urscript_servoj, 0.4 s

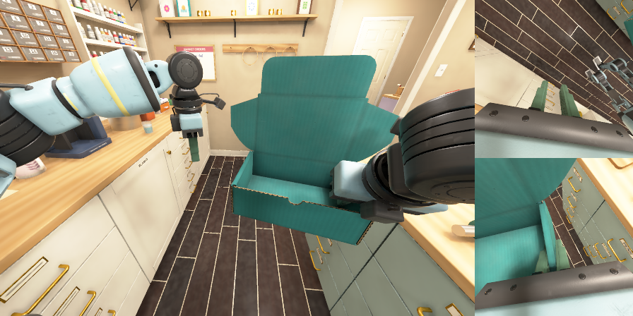R joints 151 34 -95 121 80 -85 87, 512 -107 1011, 58 0 -82, 0 -100 0, 9. L joints 148 40 -96 82 107 -103 -10, 567 265 1022, -1 1 -100, -80 -60 0, 24. Torso joints 313. Base. Head 18 30. Camera 230 28 1238, 82 27 -50, 31 -95 0
servoj([2.6351, 0.5905, -1.6544, 2.1067, 1.3992, -1.4900, 1.5249]) # right
rq_move(234) # right
servoj([2.5792, 0.7025, -1.6770, 1.4358, 1.8683, -1.7999, -0.1784]) # left
rq_move(199) # left
set_torso([0.313])
set_base([0.000, 0.000, 0.0000])
set_head([0.3156, 0.5235])

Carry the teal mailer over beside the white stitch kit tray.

servoj([2.6372, 0.5986, -1.6520, 2.1171, 1.3980, -1.4887, 1.5292]) # right
rq_move(255) # right
servoj([2.5825, 0.7021, -1.6761, 1.4427, 1.8700, -1.8020, -0.1713]) # left
set_base([0.077, 0.040, 0.1778])
